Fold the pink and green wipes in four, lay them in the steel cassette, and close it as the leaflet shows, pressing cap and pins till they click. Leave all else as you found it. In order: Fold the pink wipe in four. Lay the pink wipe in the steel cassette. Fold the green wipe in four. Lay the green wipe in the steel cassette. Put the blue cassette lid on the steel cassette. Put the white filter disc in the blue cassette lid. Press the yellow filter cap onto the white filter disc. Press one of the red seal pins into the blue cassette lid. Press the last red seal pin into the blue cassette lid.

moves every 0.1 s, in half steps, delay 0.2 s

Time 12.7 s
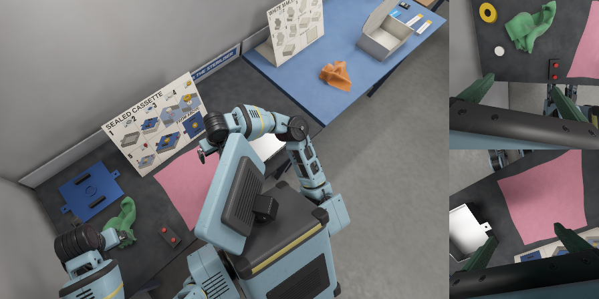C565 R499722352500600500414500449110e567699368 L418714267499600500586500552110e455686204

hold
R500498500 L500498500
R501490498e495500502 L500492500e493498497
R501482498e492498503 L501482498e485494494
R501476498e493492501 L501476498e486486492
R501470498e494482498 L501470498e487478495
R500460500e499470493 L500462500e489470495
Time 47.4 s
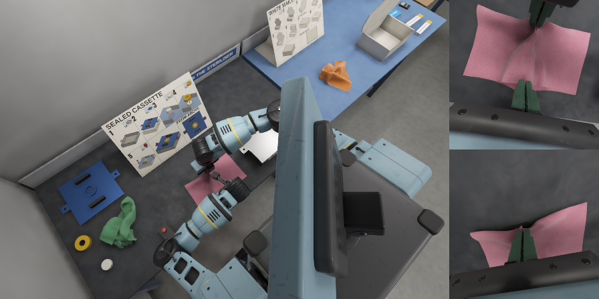C565 R486761350502600498576500564002e555683372 L505762328480595525576500565001e464724260

R483406510497500497500 L483412510494498498500e456418549
R478404512495498496500 L478412512e451402545
R478406512 L480418511494500498500e457402536
R478410511496500498500 L481424509e464408529
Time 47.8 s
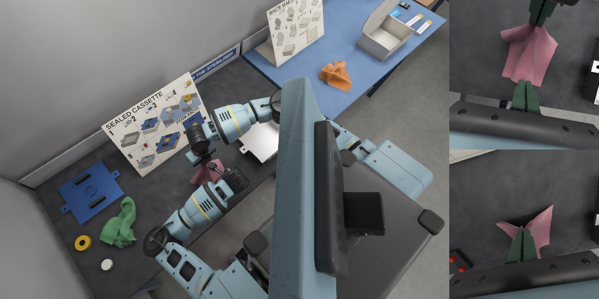C565 R483739352504600496576499565002e554669373 L502740330480595522576500565001e455706271

R482428508496500498500 L485440509497500497500e473422519
R487452505 L491460507e483442510
R492474503 L494478504e491468505
hold
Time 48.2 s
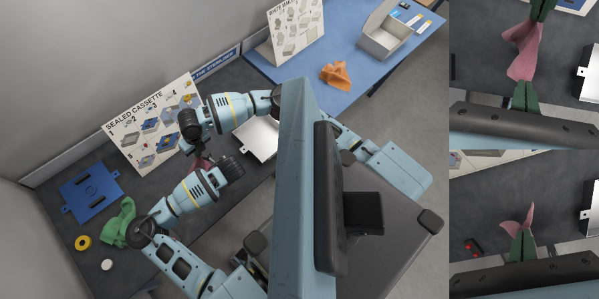C565 R479723354506600493576500565002e552662371 L499727332482596521576500565001e449690275

hold
R499500502
hold
hold
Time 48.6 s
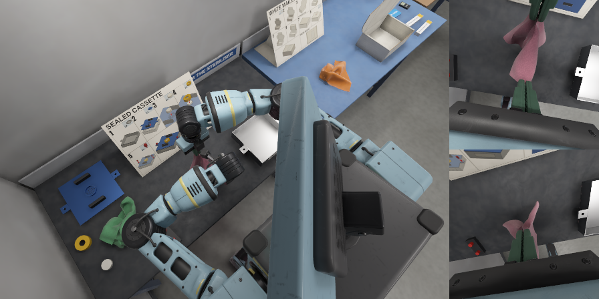C565 R479722354506600493576500565002e552662371 L498726332482596521576500565001e448688275

hold
hold
hold
hold
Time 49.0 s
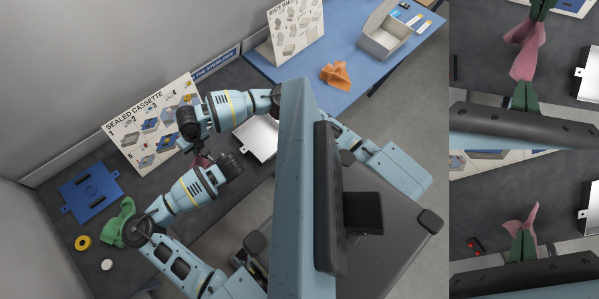C565 R479722354506600493576500565002e552662371 L498726332482596521576500565001e448688275

hold
hold
hold
hold
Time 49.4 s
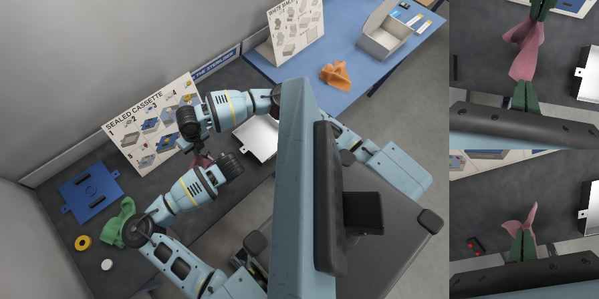C565 R479722354506600493576500565002e552662371 L498726332482596521576500565001e448688275

hold
hold
hold
hold
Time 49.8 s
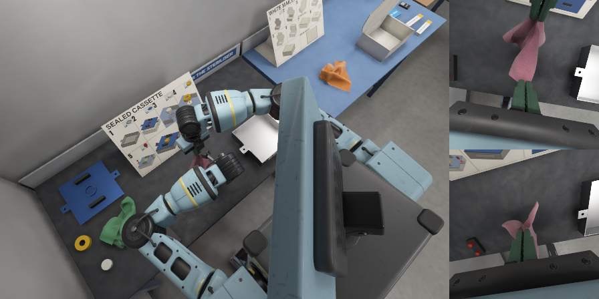C565 R479722354506600493576500565002e552662371 L498726332482596521576500565001e448688275

hold
hold
hold
hold
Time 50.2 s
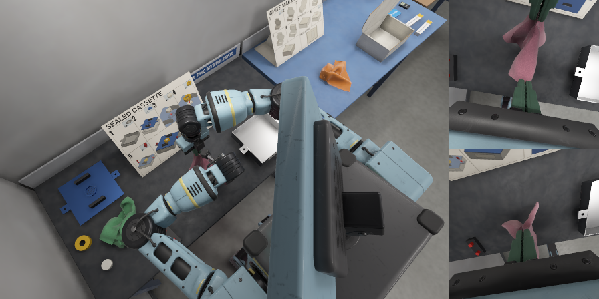C565 R479722354506600493576500565002e552662371 L498726332482596521576500565001e448688275

B500499500
B500495500
B500489500
B500484500
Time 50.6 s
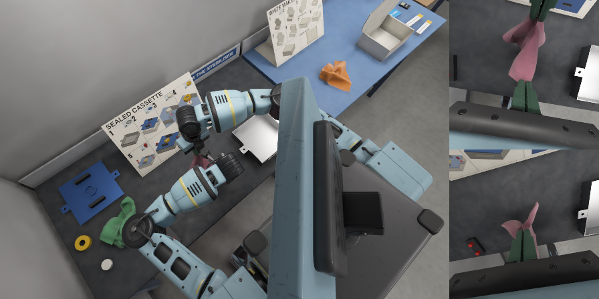C565 R479722354506600493576500565002e552662371 L498726332482596521576500565001e448688275

B500479500
B500475500
B500471501
B500468501
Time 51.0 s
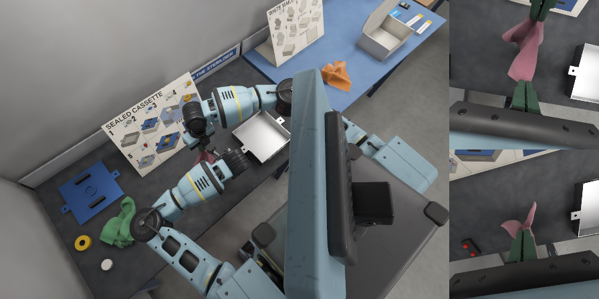C565 R485722359506600494576500565002e557662375 L504726337482596521576500565001e453688279

B500465500
B500464500
B500463500
B500463501
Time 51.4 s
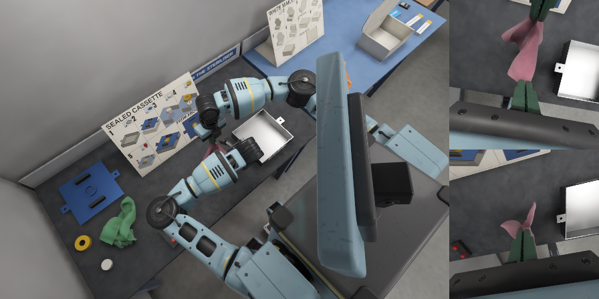C565 R496722368506600493576500565002e567662384 L515726346482596521576500565001e464688288

B500464501
B500465500
B500468500
B500471500
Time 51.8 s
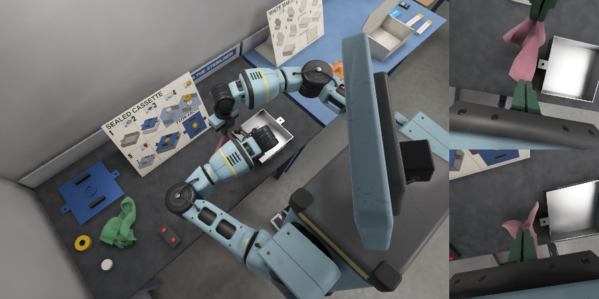C565 R509722379506600493576500566002e581662397 L528726358482596521576500565001e478688300

B500474500
B500479500
B500484500
B500489500
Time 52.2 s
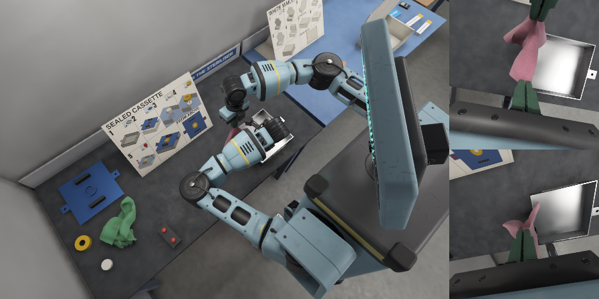C565 R517722386506600493576500566002e588662403 L536726364482596521576500565001e485688306

B500494500
hold
hold
hold
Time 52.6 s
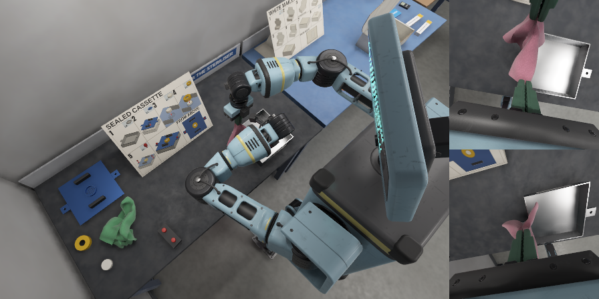C565 R520722389506600493576500566002e592662406 L539726367482596521576500565001e489688310

hold
hold
hold
R500500500 L500500500
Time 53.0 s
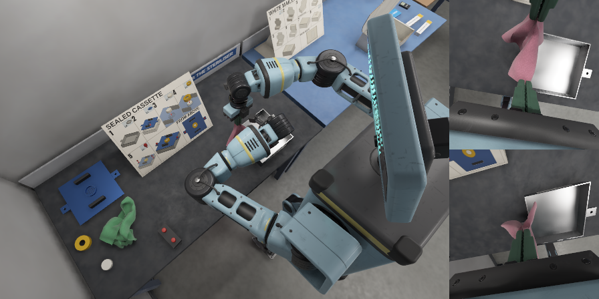C565 R520722389506600493576500566002e592662406 L539726367482596521576500565001e489688310

hold
hold
hold
hold
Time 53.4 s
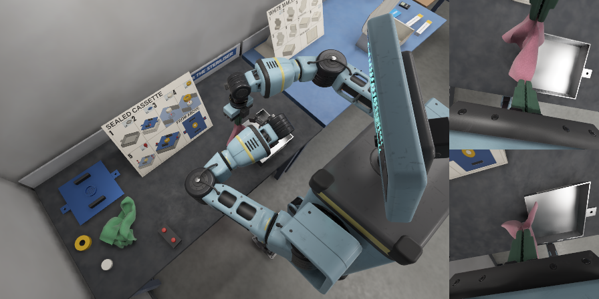C565 R520722389506600493576500566002e592662406 L539726367482596521576500565001e489688310

hold
hold
hold
hold
